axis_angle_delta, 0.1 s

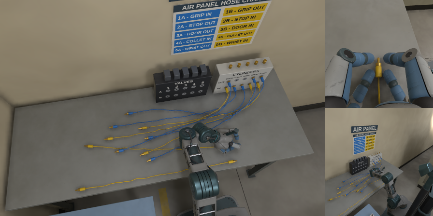R 440 -153 36, -19 -71 -68, -57 64 -51, 32, tips 0 -26 157, 26 0 157, 0 26 157, -25 0 158. Base. Camera 176 332 1226, 43 -16 -89, -33 -94 1

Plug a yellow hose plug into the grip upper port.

position: 0.0 0.0 -0.8; rotation: -0.43 -0.72 0.54 0.1; gripper: 2.5; thumb: 0.0 0.4 0.0; index: -0.5 0.0 0.0; middle: 0.0 -0.4 0.0; ring: 0.5 0.0 0.0
base: 0.0 0.0 0.0
